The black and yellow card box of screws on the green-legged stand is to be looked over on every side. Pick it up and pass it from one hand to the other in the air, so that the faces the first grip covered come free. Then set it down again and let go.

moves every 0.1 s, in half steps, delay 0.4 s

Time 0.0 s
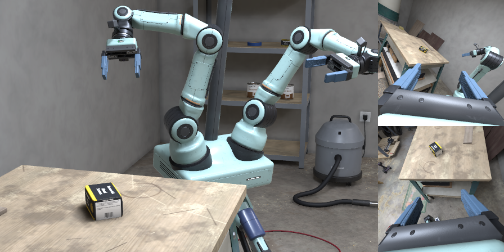C514 R445568686503573432400506502094e516542725 L598564685410507457457468585094e605548768

hold
R500496500 L500496500
R500484500e500484500 L500484500e500484500
R500466500e500466497 L500466500e498466499
R501448498e500450497 L501446498e498448499
R501432496e498442496 L503430497e498440499
R500432497e498438496 L503430497e500436497
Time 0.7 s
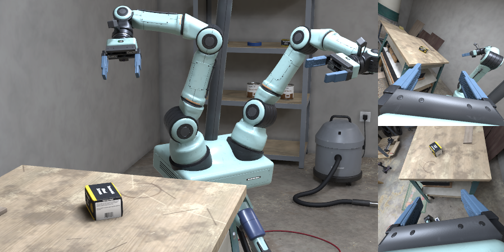C514 R445568686503573432400506502094e516542725 L598564685410507457457468585094e605548768

R501434498e499436494 L501430498498500499500e500434497
R501440498498500499500e501434493 L500438500e500432497
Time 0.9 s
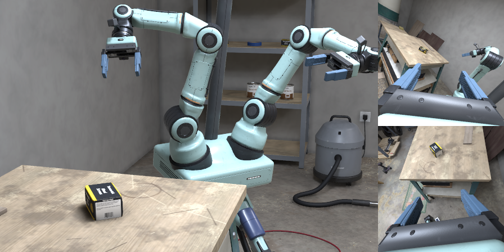C514 R445567686503573432400506502094e516541725 L598563685410507457457468585094e605547768

R501440498e502434491 L500440497e500430497
R501444498e503432490 L501444498e503430497
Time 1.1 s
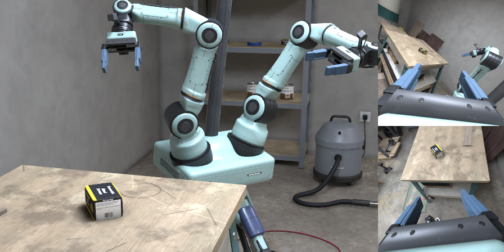C514 R445562686503573432400506502094e516536724 L598558685410507457457468585094e605542768

R500444500e502432488 L501444498e503428497
R500448500e503430487 L500448500e503428497
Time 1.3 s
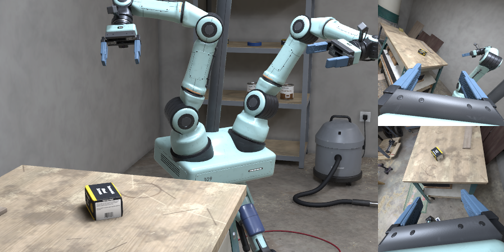C514 R445556685503573432400506502094e516532724 L599551685410507457457469585094e605537768

R499458502e506432484 L499460502e501428496
R499474502502500501500e503450487 L497478503502500501500e500446497
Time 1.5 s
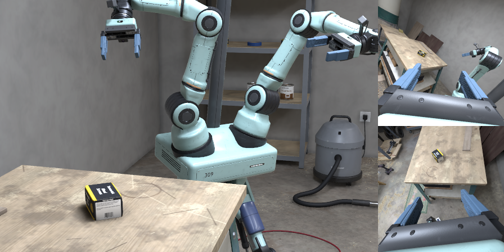C514 R445551685503573432400506502094e516527724 L599547685410507457457469585094e605532768

hold
hold
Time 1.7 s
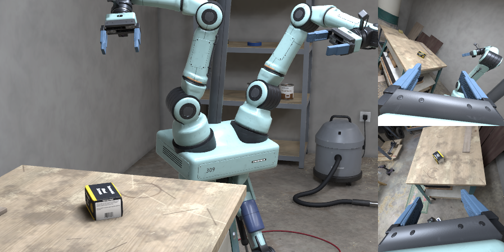C514 R445547685503573431400506502094e516521723 L599542685410507457457469585094e605527767

hold
R498498506
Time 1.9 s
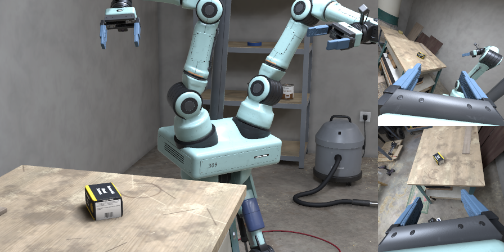C514 R445543685503573431400506502094e516516722 L599538685410507457457469585094e605521767

hold
hold
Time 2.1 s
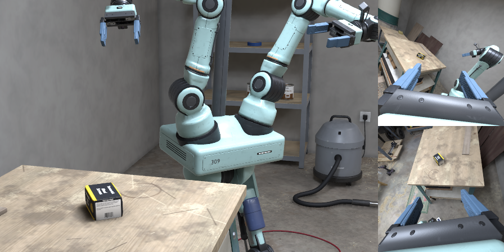C514 R445541685503573432400506502094e517513721 L599537685410507457457469585094e605517767

R500504487
R499510476
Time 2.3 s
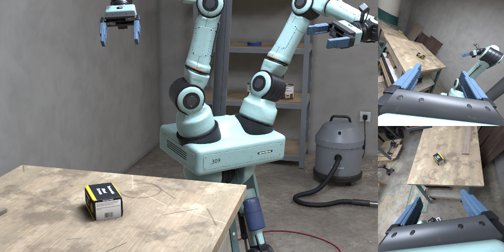C514 R445541686503573432400506502094e517512721 L598538685410507457457468585094e605517767

R498520452502498501500
R499530429504494501500
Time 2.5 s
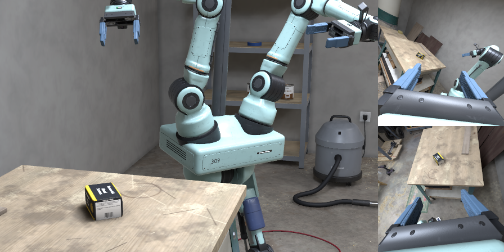C514 R445541686503573432400506502094e517513721 L598537686410507457457468585094e605517767

R497542402506492502500
R496550385509488502500
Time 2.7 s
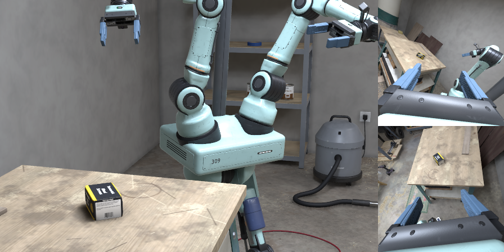C514 R445541685503573432400506502094e517512721 L598537685410507457457468585094e605517767

R496556375510488503500
R496560370510486503500e467496468
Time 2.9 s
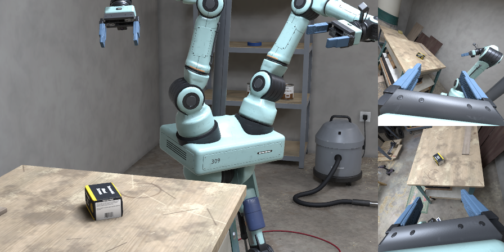C514 R445543683503573432400506502094e517513720 L598537686410507457457468585094e605517767

R498562367510486503500
R498564367510486503500
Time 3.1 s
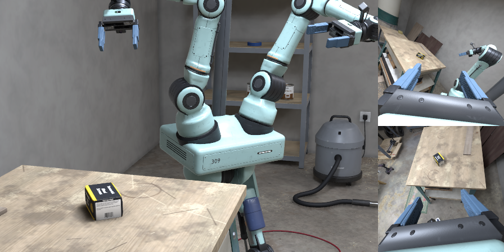C514 R445545676504574433400505500094e516512719 L598537685410507457457468585094e605517767

R498564367509486505500
R497564368509486505500
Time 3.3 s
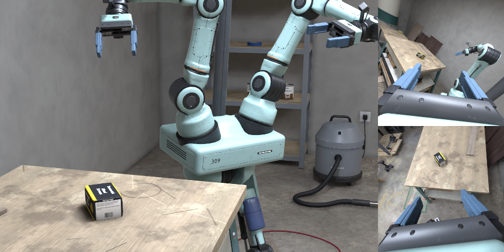C514 R444550667506576436400504496094e515512718 L598537685410507457457468585094e605517767

R498564367509486505500
R498564367509486505500
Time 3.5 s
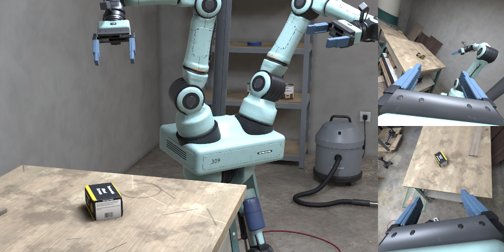C514 R444554657507578438400504493094e512512715 L598537685410507457457468585094e605517767

R498566367511486506500
R497568368511486506500
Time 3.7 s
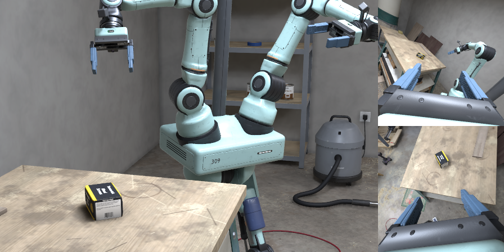C514 R444559646509580441401503489094e507511712 L598537685410507457457468585094e605517767

R499570369510486503500
R497570371510486503500
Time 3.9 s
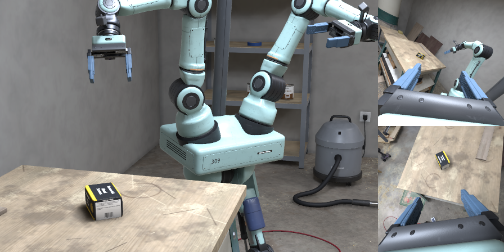C514 R444564636510582443401502486094e502511709 L598537685410507457457468585094e605517767

R497570371507486504500
R497570371507486504500
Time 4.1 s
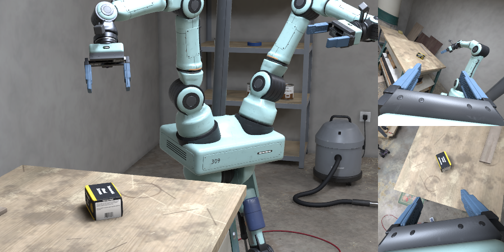C514 R444570626511584446402501482094e495512706 L598537685410507457457468585094e605517767

R497572371507486504500
R499578372509488505500
